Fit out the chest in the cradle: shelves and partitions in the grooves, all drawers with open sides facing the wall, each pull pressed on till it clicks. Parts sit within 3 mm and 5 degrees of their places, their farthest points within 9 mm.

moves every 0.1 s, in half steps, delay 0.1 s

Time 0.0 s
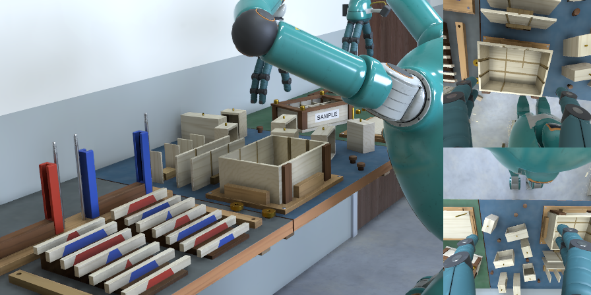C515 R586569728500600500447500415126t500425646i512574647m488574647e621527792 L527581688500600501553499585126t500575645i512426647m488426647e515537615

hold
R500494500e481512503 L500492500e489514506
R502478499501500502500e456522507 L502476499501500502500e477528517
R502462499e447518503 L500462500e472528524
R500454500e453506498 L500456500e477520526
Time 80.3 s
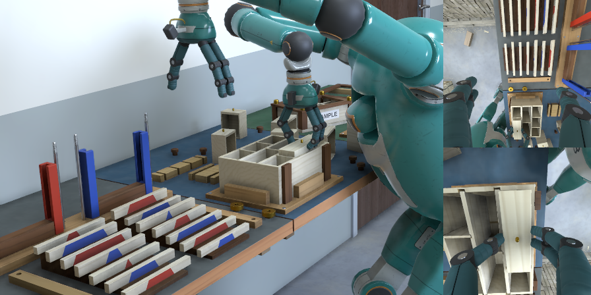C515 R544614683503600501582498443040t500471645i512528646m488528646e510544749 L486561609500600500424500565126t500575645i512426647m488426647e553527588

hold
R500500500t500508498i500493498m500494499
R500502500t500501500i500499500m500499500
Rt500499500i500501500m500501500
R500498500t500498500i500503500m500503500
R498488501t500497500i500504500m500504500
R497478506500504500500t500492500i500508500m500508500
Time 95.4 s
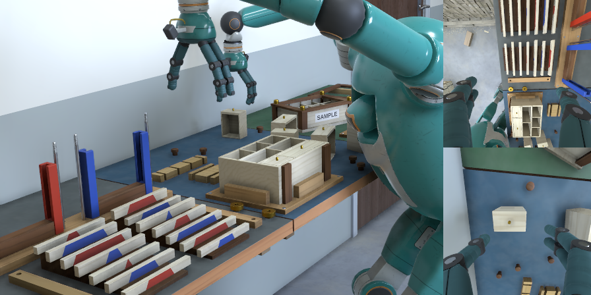C515 R504612814500600500588500452090t500446645i512553647m488553646e577540825 L486561609500600500424500565126t500575645i512426647m488426647e553527587

R498506513
hold
hold
hold
hold
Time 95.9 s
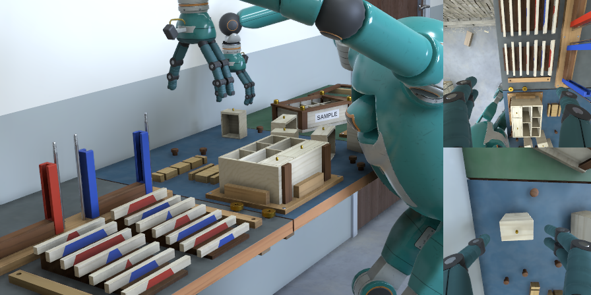C515 R503613818500600500586500449090t500446645i512553647m488553646e576541825 L486561609500600500424500565126t500575645i512426647m488426647e553527587

R498508501t500508500i500496500m500494500
R499520503
R499534503i500496500m500494500
R501538502t500501500i500496500m500494500
R500530500498500501500i500496500m500494500
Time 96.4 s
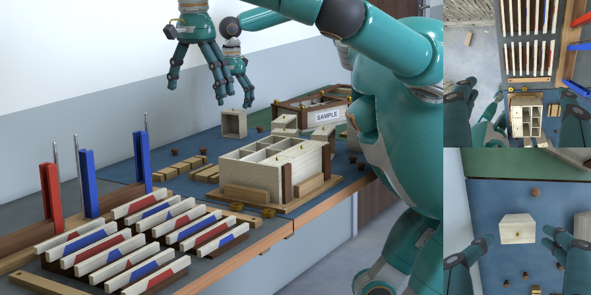C515 R503617819500600500586500449079t500453645i512549647m488548646e575541825 L486561609500600500424500565126t500575645i512426647m488426647e553527587

R500520500t500501500i500496500m500495500
Rt500502500i500496500m500495500
Rt500503500i500496500m500495500
Rt500503500i500495500m500495500
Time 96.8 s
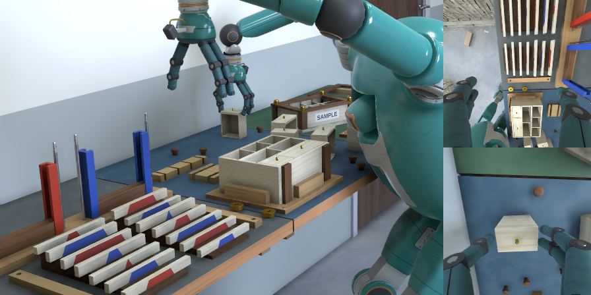C515 R503622819500600500586500449073t500453645i512545647m488542646e574541825 L486561609500600500424500565126t500575645i512426647m488426647e553527587

R500500500t500505500i500495500m500495500
Rt500499500i500495500m500500501
Rt500499500i500495500m500501500
Rt500501500i500500499m500499500
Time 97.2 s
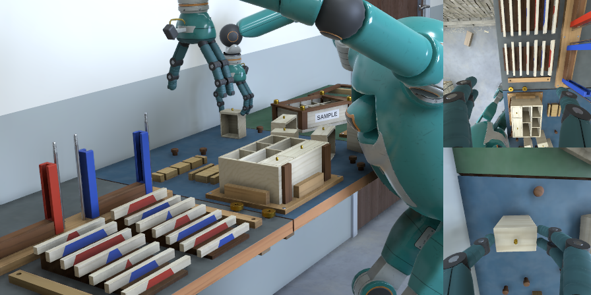C515 R503622819500600500586500449068t500454646i512540647m488539647e574541825 L486561609500600500424500565126t500575645i512426647m488426647e553527587

R500498500t500509499i500496499m500494499
R499490498t500516499i500492499m500489499
R501478493500502500500t500519498i500487499m500486498
R501472472500508500500
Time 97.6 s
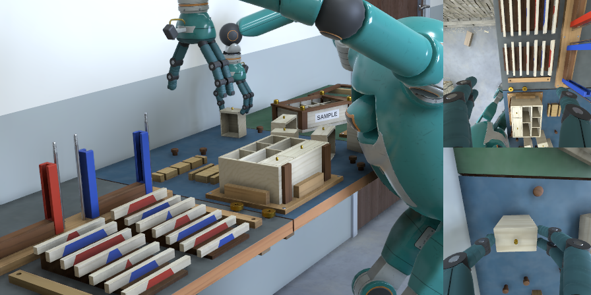C515 R503621819500600500586500449065t500457645i512539646m488539647e574541825 L486561609500600500424500565126t500575645i512426647m488426647e553527587

R501468450500516500500t500518497i500486498m500485498
R501466425500526500500
R502466406502532499500
R504470396502534499500
